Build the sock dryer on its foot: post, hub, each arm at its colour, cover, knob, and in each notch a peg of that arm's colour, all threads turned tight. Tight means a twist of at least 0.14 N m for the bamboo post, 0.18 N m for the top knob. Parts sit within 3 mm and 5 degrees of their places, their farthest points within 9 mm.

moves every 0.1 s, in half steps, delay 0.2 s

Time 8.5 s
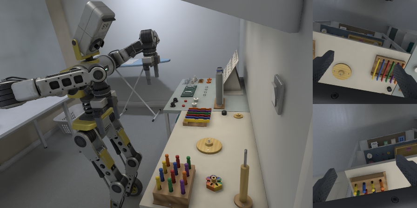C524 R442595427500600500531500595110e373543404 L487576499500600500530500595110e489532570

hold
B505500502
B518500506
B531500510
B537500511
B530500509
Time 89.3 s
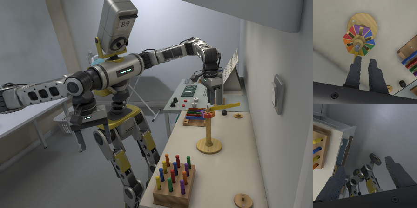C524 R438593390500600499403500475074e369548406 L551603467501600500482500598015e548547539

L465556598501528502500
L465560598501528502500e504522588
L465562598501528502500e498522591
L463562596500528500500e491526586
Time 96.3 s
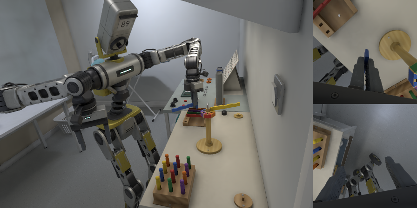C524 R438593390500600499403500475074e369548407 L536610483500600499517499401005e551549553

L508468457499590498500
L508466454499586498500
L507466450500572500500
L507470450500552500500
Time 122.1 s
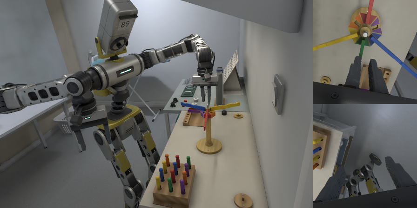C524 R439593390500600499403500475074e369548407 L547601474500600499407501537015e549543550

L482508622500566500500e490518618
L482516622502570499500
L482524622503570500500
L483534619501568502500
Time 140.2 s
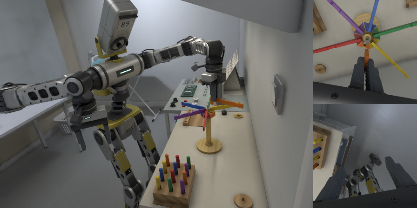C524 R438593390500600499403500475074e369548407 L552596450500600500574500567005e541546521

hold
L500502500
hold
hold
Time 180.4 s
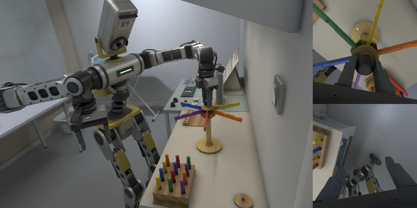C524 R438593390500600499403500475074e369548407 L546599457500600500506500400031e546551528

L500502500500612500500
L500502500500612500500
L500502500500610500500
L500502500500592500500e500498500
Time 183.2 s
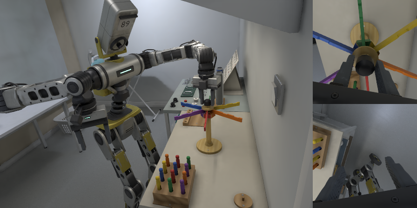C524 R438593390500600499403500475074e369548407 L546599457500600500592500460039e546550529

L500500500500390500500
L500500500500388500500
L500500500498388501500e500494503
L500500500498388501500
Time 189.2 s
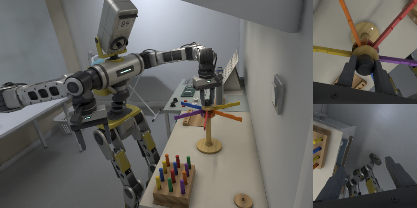C524 R439593390500600499403500475074e369548407 L546600457500600500401500485041e546552528

L500500500498482501500
L500500500500458500500
L500500500500430500500e500492503
L500500500500406500500
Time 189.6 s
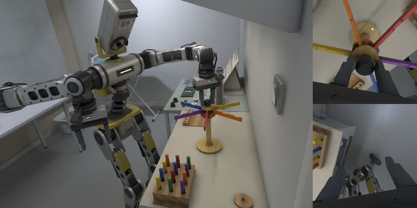C524 R439593390500600499403500475074e369548407 L546600457500600500404500471039e546553528

L500500500500394500500
L500502500500392500500
L500500500500392500500e500494506
L500500500500390500500
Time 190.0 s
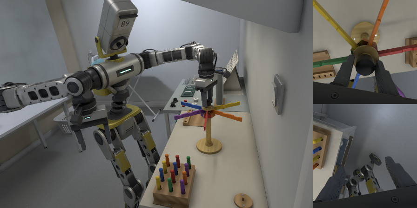C524 R439593390500600499403500475074e369548407 L546600457500600500450500413039e546552528

L500500500500390500500
L500500500500392500500e500494503
L500500500500392500500
L500498500500390500500
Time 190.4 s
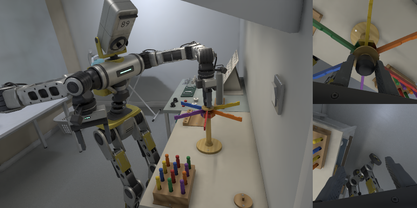C524 R439593390500600499403500475074e369548407 L546600457500600500529500404039e546551529

L500500500500390500500e499494498
L500500500500392500500
L500500500498392501500
L500500500498392501500e500494500
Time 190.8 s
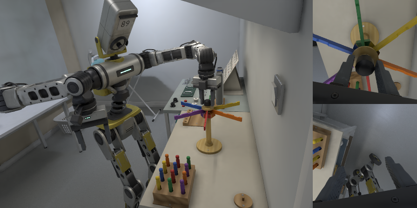C524 R438593390500600499403500475074e369548407 L546600457500600500589500455039e546550529

L500500500500390500500
L500500500500390500500
L500500500500392500500
L500500500500392500500e498490501
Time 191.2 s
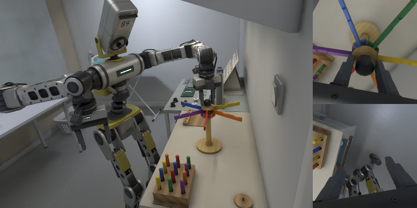C524 R438593390500600499403500475074e369548407 L546600457500600500594500534039e546549529

L500500500500390500500
L500500500500392500500
L500500500498410501500
L500500500498432501500e500492503
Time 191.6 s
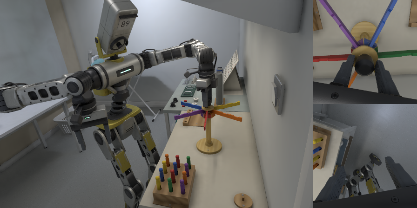C524 R438593390500600499403500475074e369548407 L546600457500600500540500592039e545548529

L500500500500460500500
hold
hold
L500500500500500500461
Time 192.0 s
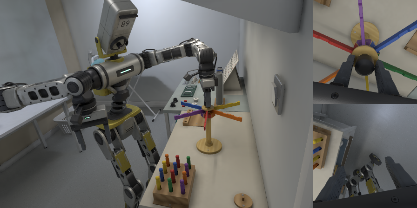C524 R438593390500600499403500475074e369548407 L546600457500600500508500600039e545547529

hold
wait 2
L500500500500502500500
L500500500500520500500
L500500500500542500500
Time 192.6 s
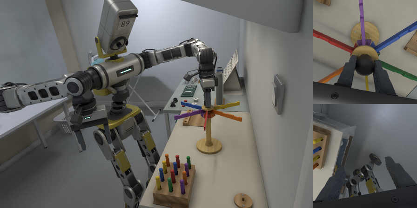C524 R439593390500600499403500475074e369548407 L546600457500600500508500600031e545547529

L500500500500570500500
L500500500500594500500
L500500500500606500500e500502500
L500500500500608500500
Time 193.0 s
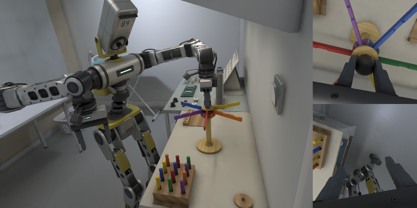C524 R439593390500600499403500475074e369548407 L546600457500600500546500589031e546548529

L500500500500608500500
L500500500500610500500
L500500500500610500500e500500500
L500500500500608500500
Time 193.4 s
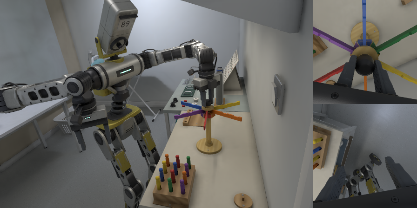C524 R439593390500600499403500475074e369548407 L546600457500600500596500529031e546550529

L500500500500608497500
L500500500499610498500
L500500500500610500500e500500500
L500500500500610497500
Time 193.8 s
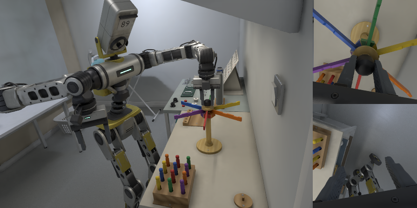C524 R439593390500600499403500475074e369548407 L546600457500600500587500450031e546551529

L500500500499610498500
L500500500500610500500
L500500500499610498500e501502502
L500500500499608498500
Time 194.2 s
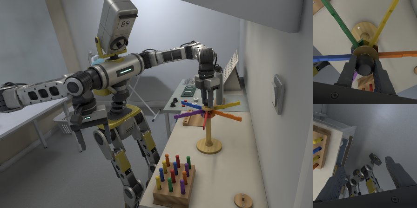C524 R439593390500600499403500475074e369548407 L546600457500600500523500403031e546551528

L500500500500592500500
L500500500500572500500
L500500500500562500500
L497500503500558500500e501498504
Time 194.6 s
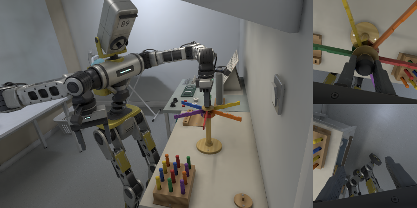C524 R439593390500600499403500475074e369548407 L546600457500600500454500411032e546552528

L497500503500558500500
L497500503500558500500
L498500501500558500500
L500500500500558500500
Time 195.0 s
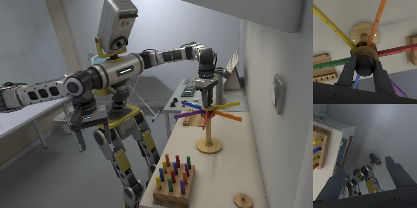C524 R439593390500600499403500475074e369548407 L546600457500600499423500437031e546552529

L500500500500560500500
L500500500502558499500e499496498
L500500500502538499500
L500500500500518500500
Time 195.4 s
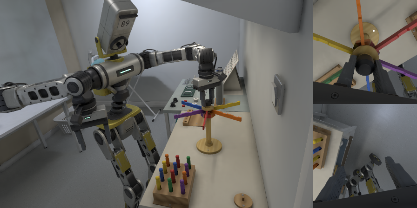C524 R439593390500600499403500475074e369548407 L546600457500600499404500473032e546552529

hold
hold
L500500500500504500514
hold
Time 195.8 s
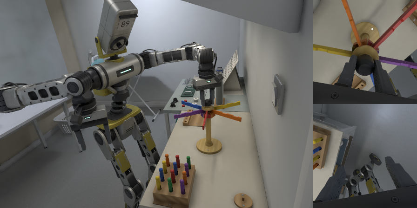C524 R438593390500600499403500475074e369548407 L546600457500600500401500484031e546552529

hold
hold
hold
hold
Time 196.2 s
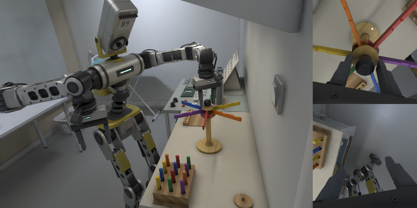C524 R439593390500600499403500475074e369548407 L546600457500600500401500486045e546552529

L500496500
L500490500
L500486500
L500488500
L500492500
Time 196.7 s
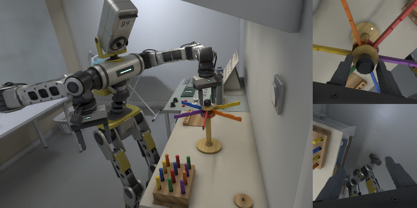C524 R439593390500600499403500475074e369548407 L546598457500600499401500486045e546552529

hold
hold
hold
R500496500 L500496500
R500482500e500482500 L500484500e500480500
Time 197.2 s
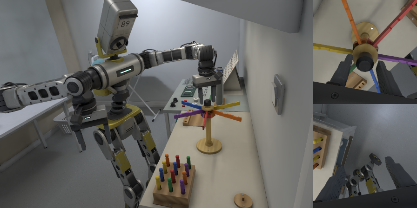C524 R439593390500600499403500475074e369548407 L546597457500600500401500486045e546551528

R500468500e500466500 L500468500e500464500
R500466500e500462500 L500464500e500460500
R500474500e500474500 L500474500e500472500
Re500488500
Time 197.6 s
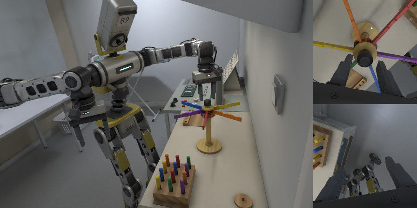C524 R438587390500600499403500475074e369542407 L546591457500600500401500486045e546545528

hold
hold
hold
hold
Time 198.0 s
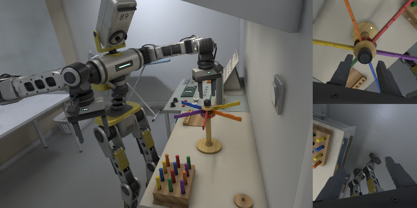C524 R439586390500600499403500475074e369541407 L546590457500600500401500486045e546544528

B500500503
B500500513
B500500526
L503500503 B500500538
R503500500 B500500549
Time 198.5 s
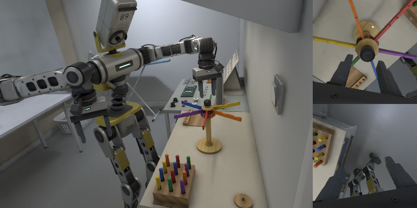C524 R443586390500600499404500471074e373541404 L548590461500600500402500482045e545543533

B500500558
R501500502 L500500503 B500500566
B500500571
R501500502 B500500575
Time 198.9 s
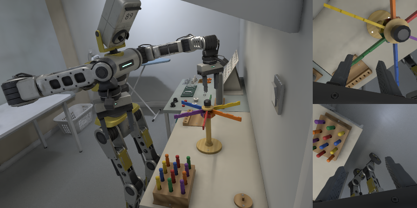C524 R466586394500600499411500455074e394540396 L557590482500600500406500465045e542543552

B500500576
B500500576
L500500500 B500500573
B500500567
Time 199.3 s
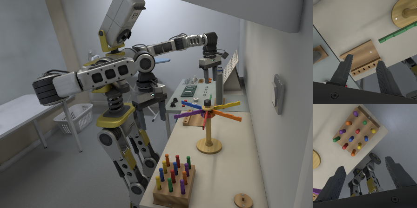C524 R494586405500600499423500436074e424540391 L563590512500600500417500445045e532543577

B500500559
B500500550
B500500540
R499500498 L500500497 B500500528
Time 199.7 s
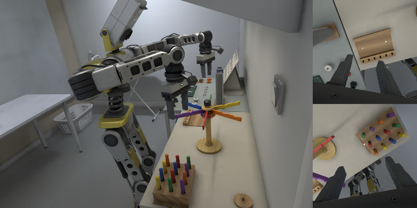C524 R514586419500600499436500423074e448540392 L562590536500600500428500431045e520544594

B500500516
R497500497 L500500497
L500500497
hold
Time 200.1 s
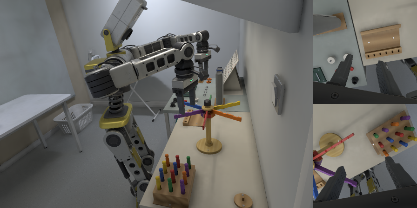C524 R520586423501600499441500419074e455540393 L561590543500600500432500426045e516544599

hold
hold
R498512494500500500496
R497530487500496500482
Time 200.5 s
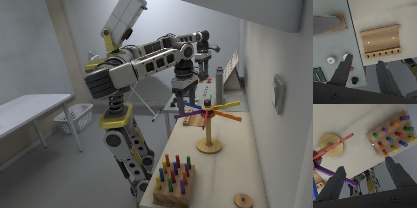C524 R520586423501600499441500419074e455540393 L561590543500600500432500427045e516544599

R492558475500488500500
R489582468500480500483
R486602462501472502500
R486612462501468502487
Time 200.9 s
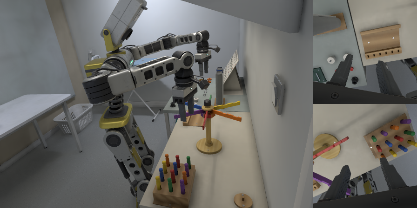C524 R518597418501600500448500415039e451546391 L561590543500600500432500427045e516544599

R490610469500472500500
R493598480500478500500
R495570488500486500500
R499542496
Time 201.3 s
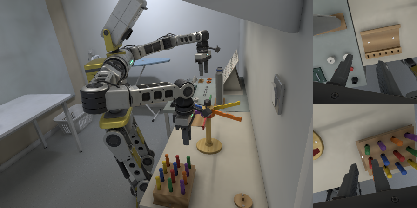C524 R516621412499600500466500406026e448551391 L561590543500600500432500427045e516544599

R500518500
R500504500499500498497
R500500500499500498497
hold
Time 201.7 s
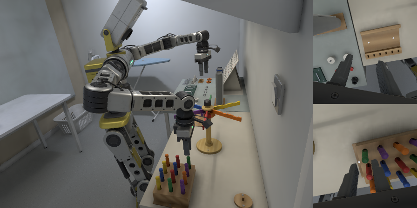C524 R515626411500600500469500405023e449551391 L561590543500600500432500427045e516544599

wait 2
R500508500
R500520500
R500536500
R500546500e525482505
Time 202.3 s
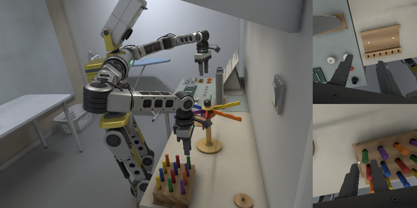C524 R516628411500600500469500405023e450551391 L561590543500600500432500427045e516544599

R500548500e531474505
R500546500e539472509
R500538500e533478509
R500526500e524490506
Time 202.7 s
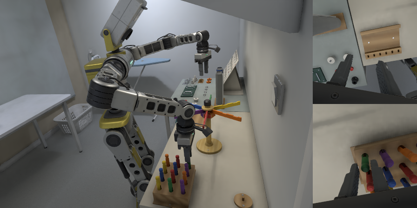C524 R515637411500600500469500405023e457546392 L561590543500600500432500427045e516543599

R500514500e510496502
Re503500500
R500500500
R500500500500500500477
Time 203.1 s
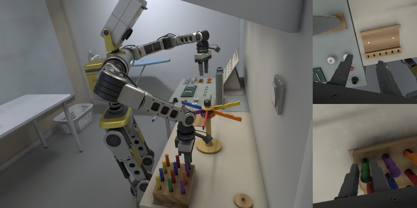C524 R516642411500600500469500405023e461544393 L561590543500600500432500427045e516543599

hold
hold
hold
hold
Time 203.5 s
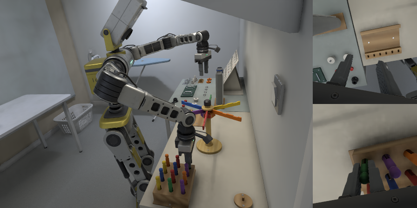C524 R516642411500600500469500405014e460544393 L561590543500600500432500427045e516543599

hold
R500488500
R500474500
R498454501
R498436501
R500422500
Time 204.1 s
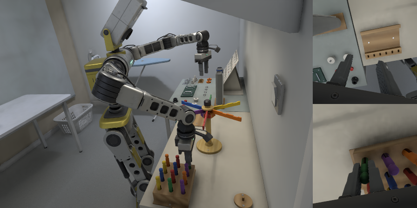C524 R516638411500600500469500405014e456545392 L561590543500600500432500427045e516543599

R502414499
R500408500501500502500
R498404501
R499410498
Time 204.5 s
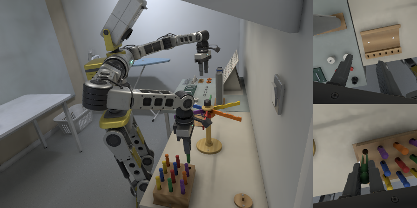C524 R516621411501600500469500405014e447551391 L561590543500600500432500427045e516543599

R500422500
R500444500
R500464500
R500484500
